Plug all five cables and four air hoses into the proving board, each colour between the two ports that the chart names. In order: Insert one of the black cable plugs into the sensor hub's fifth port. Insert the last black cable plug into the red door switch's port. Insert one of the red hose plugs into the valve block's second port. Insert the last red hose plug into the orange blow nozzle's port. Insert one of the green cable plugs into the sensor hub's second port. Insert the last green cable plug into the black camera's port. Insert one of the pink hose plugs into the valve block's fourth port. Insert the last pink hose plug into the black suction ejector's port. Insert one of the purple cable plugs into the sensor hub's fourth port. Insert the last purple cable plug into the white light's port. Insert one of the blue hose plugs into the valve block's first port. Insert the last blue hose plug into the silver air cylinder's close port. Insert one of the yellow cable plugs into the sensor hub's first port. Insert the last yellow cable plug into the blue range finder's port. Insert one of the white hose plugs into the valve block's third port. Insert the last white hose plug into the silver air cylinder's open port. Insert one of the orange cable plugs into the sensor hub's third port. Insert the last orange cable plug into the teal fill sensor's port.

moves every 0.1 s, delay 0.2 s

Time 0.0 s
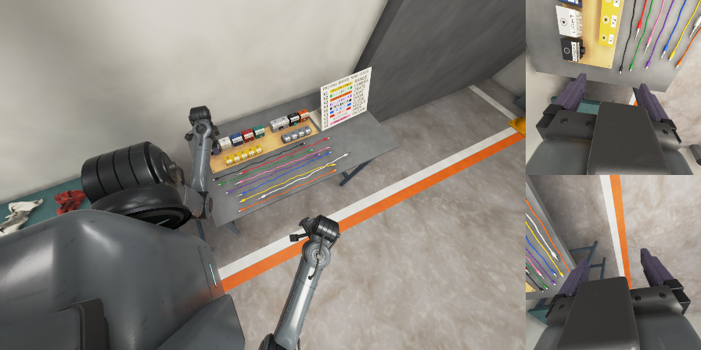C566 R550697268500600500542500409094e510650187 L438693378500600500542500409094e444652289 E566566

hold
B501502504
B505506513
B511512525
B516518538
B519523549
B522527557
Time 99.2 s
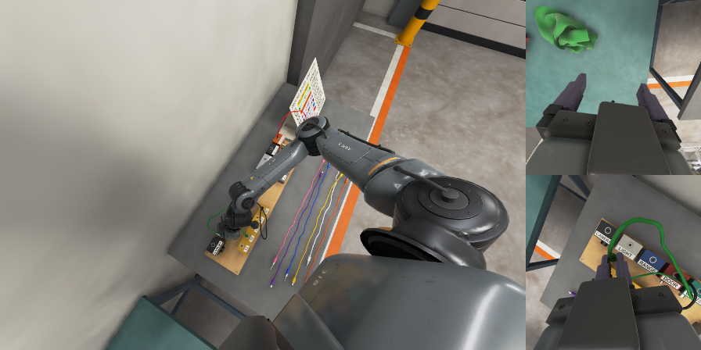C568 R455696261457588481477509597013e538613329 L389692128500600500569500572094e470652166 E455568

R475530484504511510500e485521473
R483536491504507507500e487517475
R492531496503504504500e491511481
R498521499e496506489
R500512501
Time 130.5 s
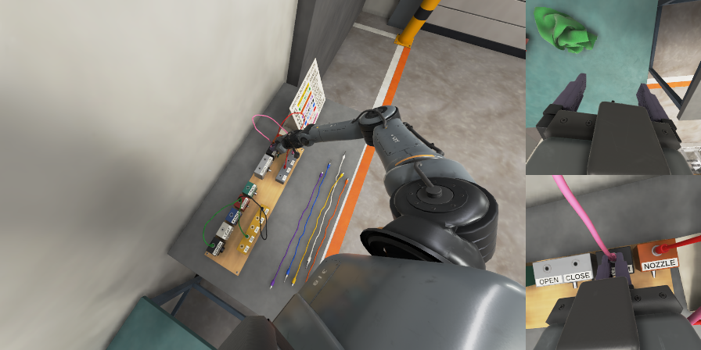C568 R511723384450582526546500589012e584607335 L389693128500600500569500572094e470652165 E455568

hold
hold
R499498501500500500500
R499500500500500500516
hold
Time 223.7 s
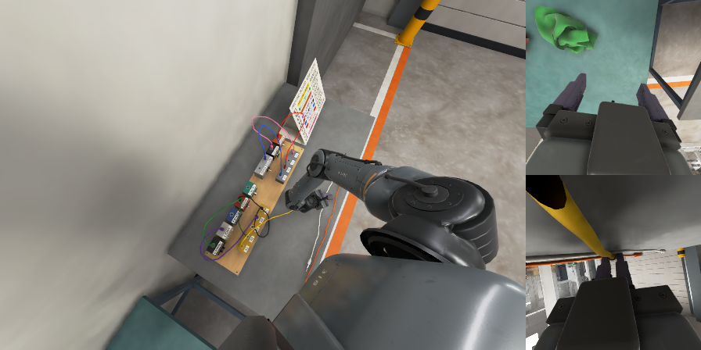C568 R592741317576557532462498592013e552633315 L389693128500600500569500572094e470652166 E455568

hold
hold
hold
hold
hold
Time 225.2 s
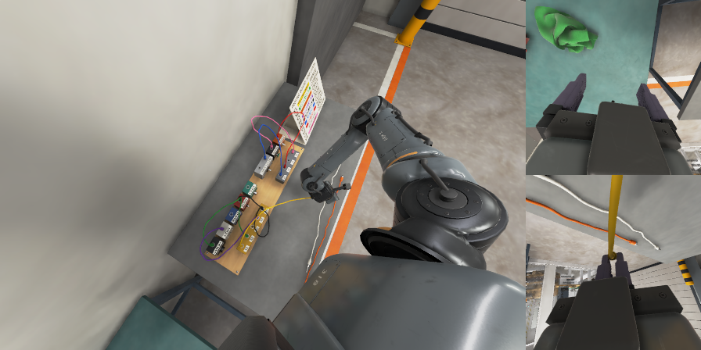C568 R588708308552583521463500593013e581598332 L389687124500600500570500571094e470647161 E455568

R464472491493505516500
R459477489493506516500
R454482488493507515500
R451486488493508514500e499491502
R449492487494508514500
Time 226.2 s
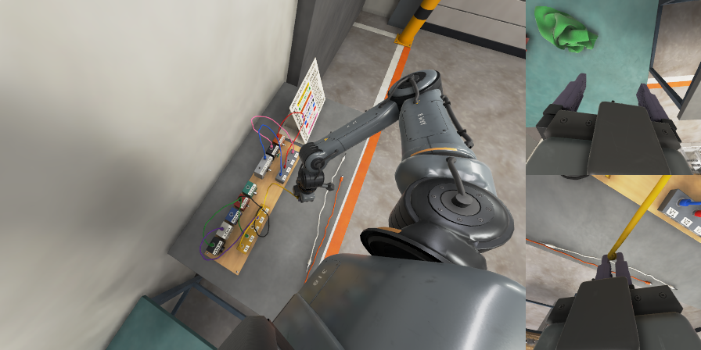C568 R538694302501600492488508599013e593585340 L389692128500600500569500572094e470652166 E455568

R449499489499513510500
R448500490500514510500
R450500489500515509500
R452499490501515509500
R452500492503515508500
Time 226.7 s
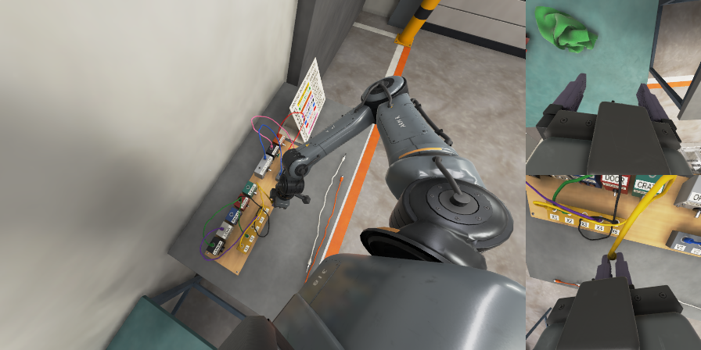C568 R507694294478597492514511598013e576593343 L389692128500600500569500572094e470652166 E455568

R453502492504515508500e462517496
R454504492505516508500
R456506493506516507500
R459509493506515506500
R460512494507515506500
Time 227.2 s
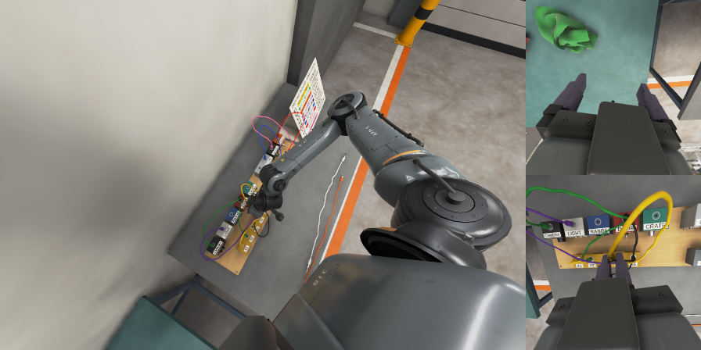C568 R483695290464593507539509591013e559601340 L389692128500600500569500572094e470652166 E455568

R464517495509516506500e462525477
R470523496509515506500
R478530497508512504500
R486535499506508503500
R493529500504504502500e480504487
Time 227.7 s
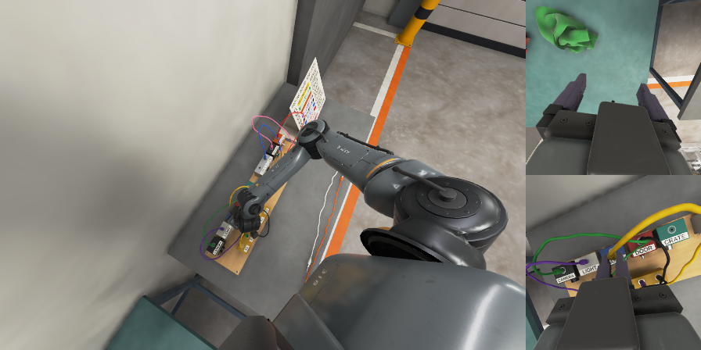C568 R463705287460586531564502577013e539616328 L389692128500600500569500572094e470652166 E455568

R499519501e488500493
R501509502e496500498
R501503501
hold
hold
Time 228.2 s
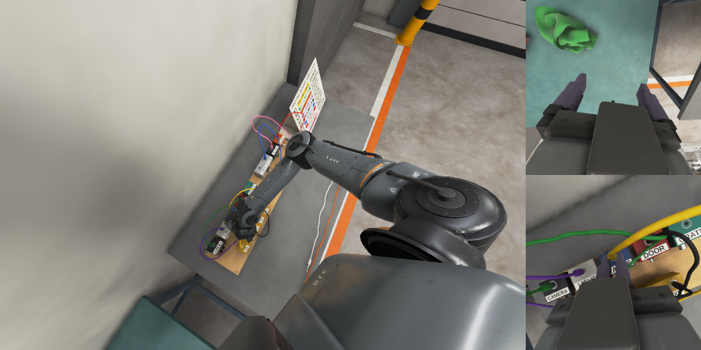C568 R461716287460584537568500573013e530619321 L389692128500600500569500572094e470652166 E455568

hold
hold
R500501500
R500506500
R500511500
R501511500
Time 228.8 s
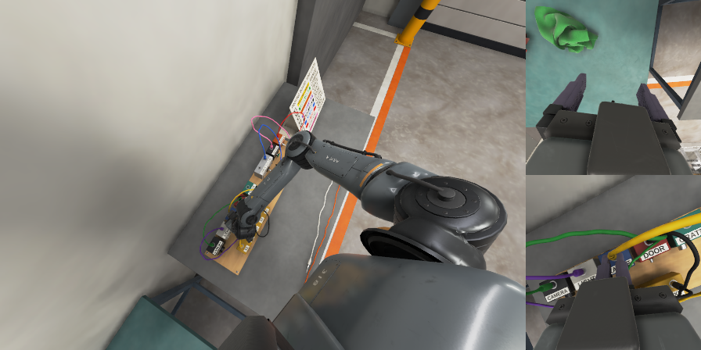C568 R461717287460584537568500573013e530620321 L389692128500600500569500572094e470652166 E455568

R501507500
R500506500
R500506500
R501505500
hold
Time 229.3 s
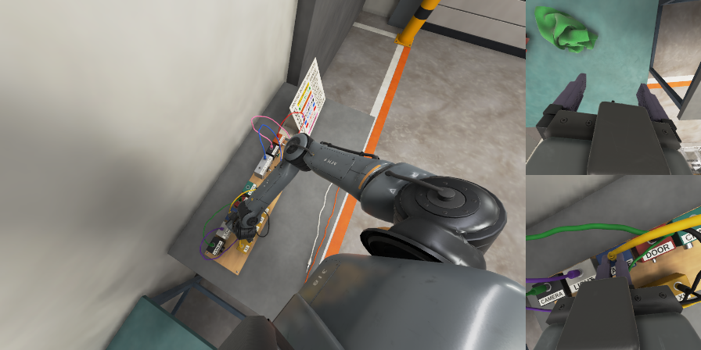C568 R461721287460584537568500573013e529620319 L389692128500600500569500572094e470652166 E455568

hold
hold
R502506500499500499500
R503508499499500498500
R504510499
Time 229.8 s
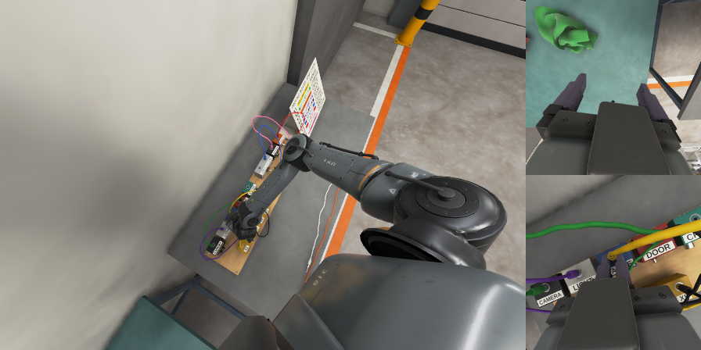C568 R461722287459583537568500573013e529620319 L389692128500600500569500572094e470652166 E455568

R504512499
hold
hold
R502503500499500499500
R500499500500500500500e498497501
hold
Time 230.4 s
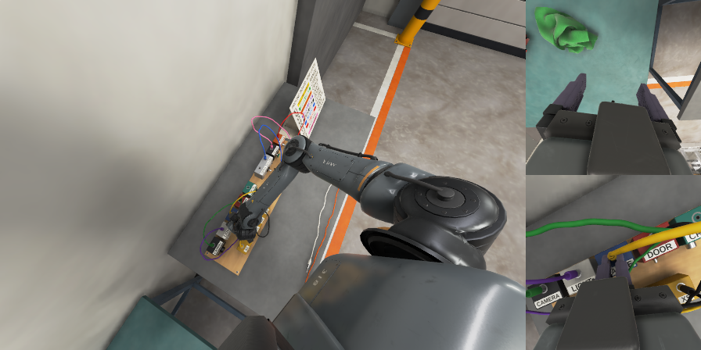C568 R461723287460583538568500573013e529621318 L389692128500600500569500572094e470652166 E455568

R500498500
hold
hold
R500499500
R501500500500500500515
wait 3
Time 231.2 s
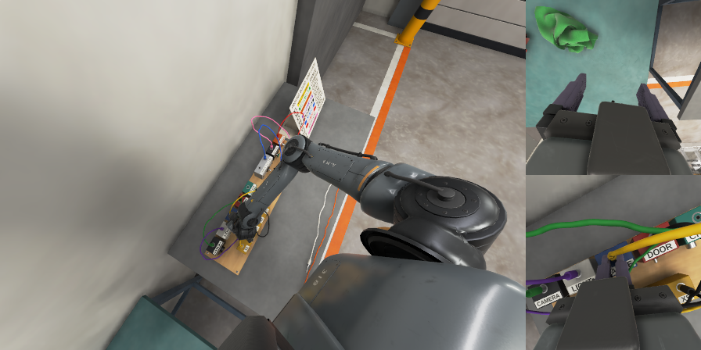C568 R461723287460584537568500573013e528621318 L389692128500600500569500572094e470652166 E455568

hold
hold
R501499500
R505489496
R511478492
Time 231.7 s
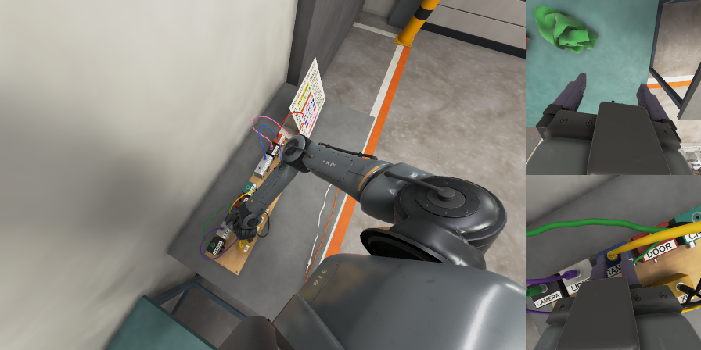C568 R461723287460583538568500573028e528621319 L389692128500600500569500572094e470652166 E455568

R522470491500499499500
R533467493499497497500e531498517
R540471500497494493500e540499515
R542478507496492489500e547502512
R544485512496490488500e545499510
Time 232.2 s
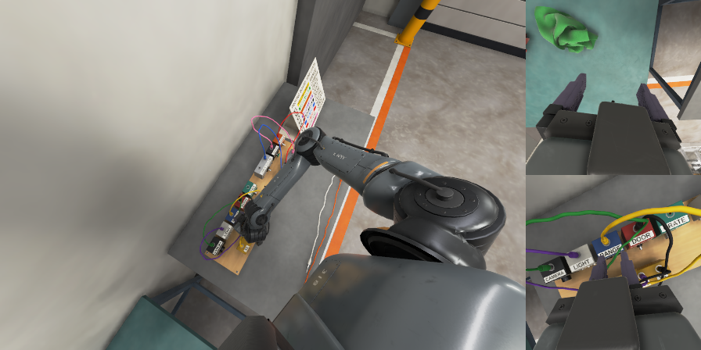C568 R473709283461585535565499576028e538620324 L389692128500600500569500572094e470652166 E455568

R545490515496489487500e537492512
R544494519496489487500e531485513
R544496520497488487500e529480515
R545498522497488487500e528478514
R543500523497488487500
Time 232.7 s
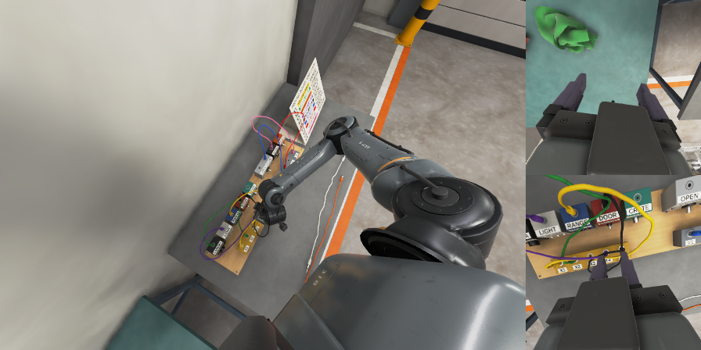C568 R497702291477595522548491588028e560616332 L389692128500600500569500572094e470652166 E455568

R543501524497487488500
R543500524498487488500
R544500525499487488500
R542501525499487489500
R543501526499487489500e524480502
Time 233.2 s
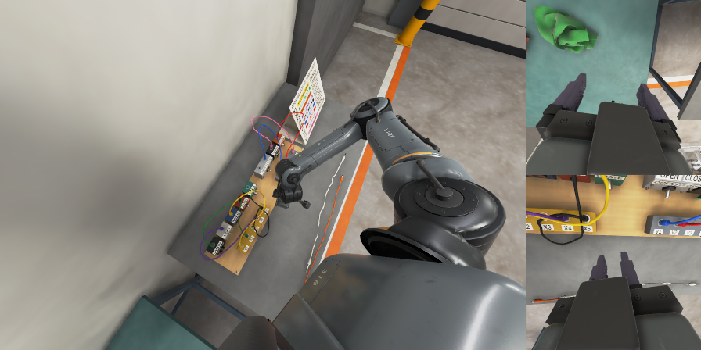C568 R521701305495599514522487597028e577604338 L389692128500600500569500572094e470652166 E455568

R544500526500487489500e522480501
R543499526500487489500
R543500525500487489500
R543500526501487489500
R543500527502487490500
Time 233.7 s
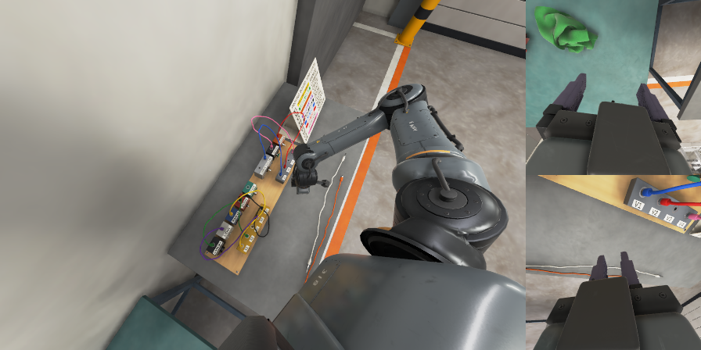C568 R547701321514598515491486599028e594592338 L389692128500600500569500572094e470652166 E455568

R542499527502486490500
R543499527503486489500
R542499527504487490500
R542499526504487490500
R542499527504487489500
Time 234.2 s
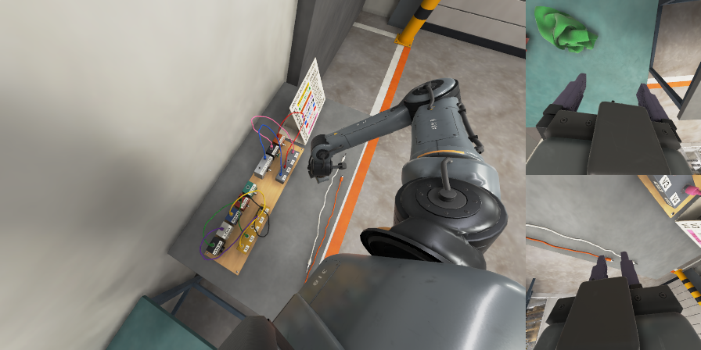C568 R569701335526593524465486593028e603586336 L389692128500600500569500572094e470652166 E455568

R541500528504487489500
R541502527505487490500
R541505526505487490500
R540508527506488489500
R538512527506488489500
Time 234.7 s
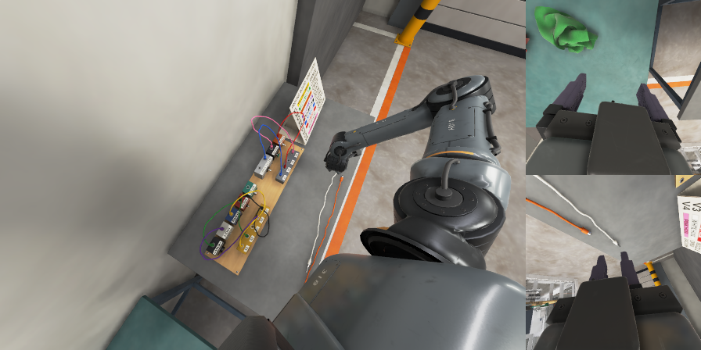C568 R594702352537583541438489578028e614580330 L389692128500600500569500572094e470652166 E455568

R535517525507488490500e496508501
R532522523507488490500
R525528522508488489500
R521534518508488489500
R513538512507490491500e473545500
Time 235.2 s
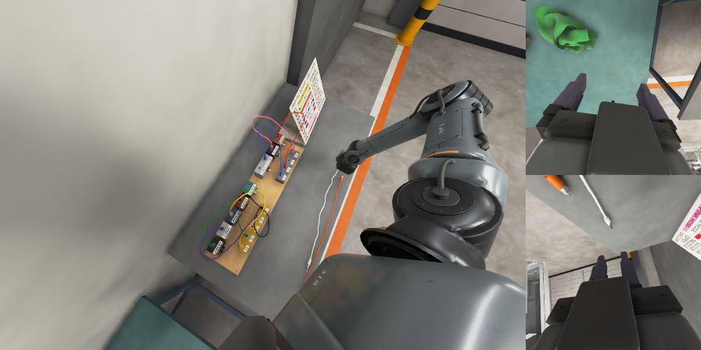C568 R612711365542570558422495563028e612584331 L389692128500600500569500572094e470652166 E455568

R507539508505493493500
R502531504503496496500
R499520502
R499510500
hold
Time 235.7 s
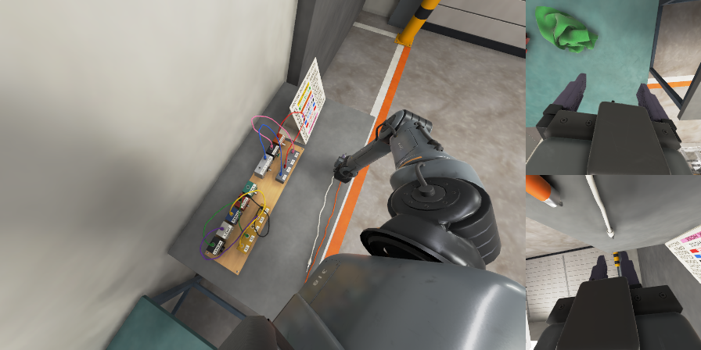C568 R618729371542557571414500551028e599606330 L389692128500600500569500572094e470652166 E455568

hold
hold
R505508508
R510517516
R510522516
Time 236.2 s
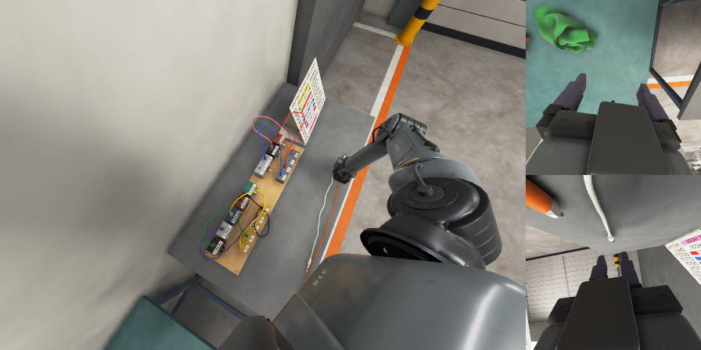C568 R618731371542557570414500551028e597609329 L389692128500600500569500572094e470652166 E455568

R508522513
R504518507
R501512503
R500506501
hold
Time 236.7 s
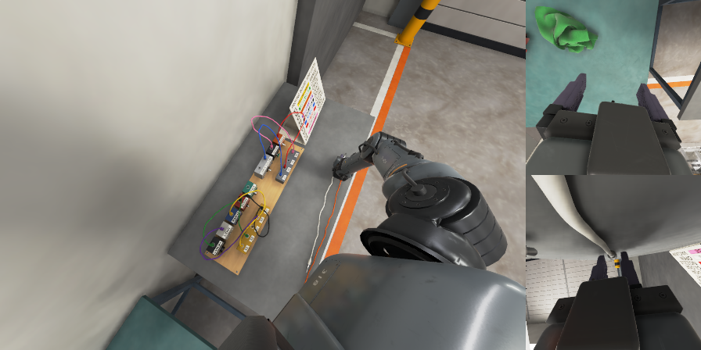C568 R622742378542557570414500551028e591621322 L389692128500600500569500572094e470652166 E455568

R501502500500500500472
hold
hold
hold
hold
hold
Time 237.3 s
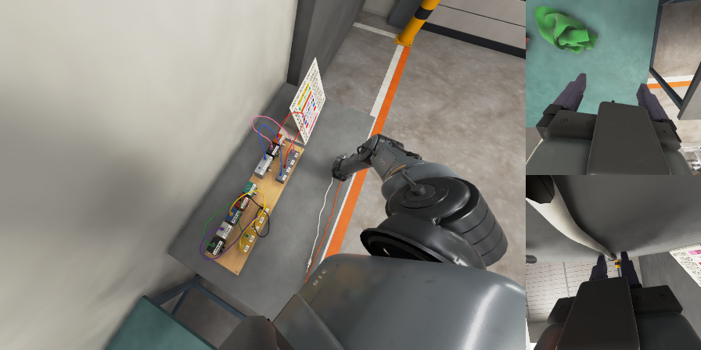C568 R622742378543557570414500552016e591623321 L389692128500600500569500572094e470652166 E455568

hold
hold
R500490500499500501500
R501476499497502501500
R503466501495508502500
R501465499492514503500
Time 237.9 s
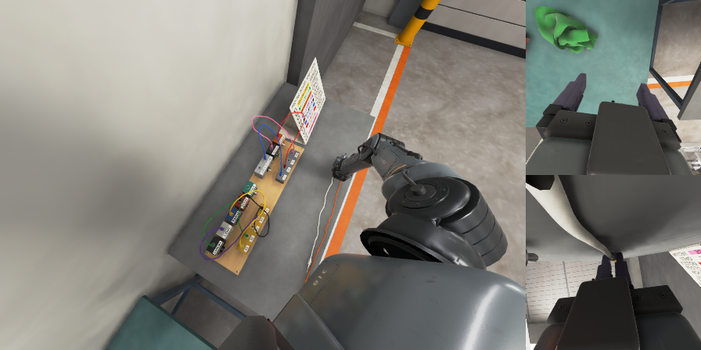C568 R622739378542558570414500552012e594616326 L389692128500600500569500572094e470652166 E455568

R498468497491516504500
R497471496492517504500
R496472496493517505500
R493472496493518505500
R491472496494518505500
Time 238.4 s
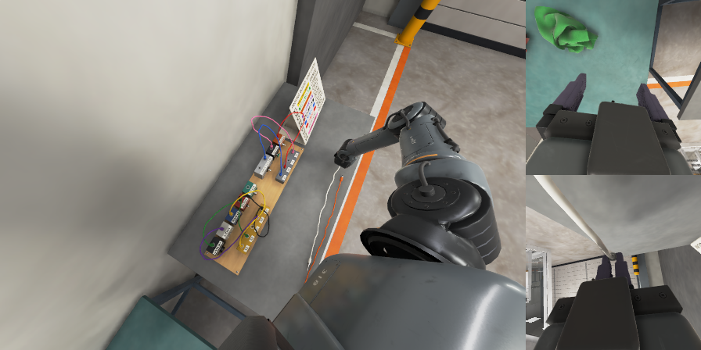C568 R622722377553570548431503572012e605596331 L389692128500600500569500572094e470652166 E455568

R488472496495518506500
R486472496495518506500
R482473496496518507500
R477475495498518508500
R474478495499518508500
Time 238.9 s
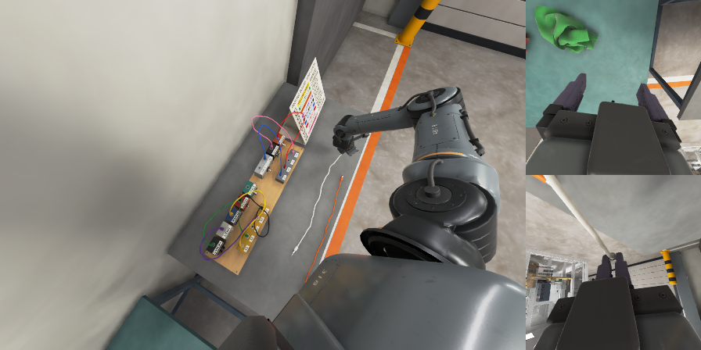C568 R616708374557579524455505589012e607589333 L389692128500600500569500572094e470652166 E455568

R470481496500517508500
R467484496501517509500e495492505
R465488496501516510500e496493504
R463491497502515511500
R463495496503515512500
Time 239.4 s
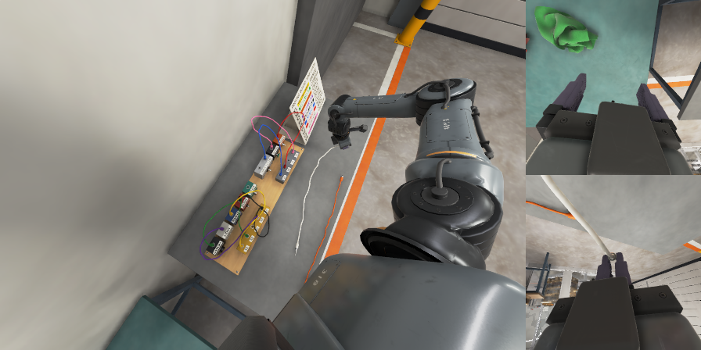C568 R599696371546589504489501599012e607583334 L389692128500600500569500572094e470651166 E455568

R462497497504514513500
R462500497505513513500
R462502498505512514500
R462503498505510515500
R463503498506509515500
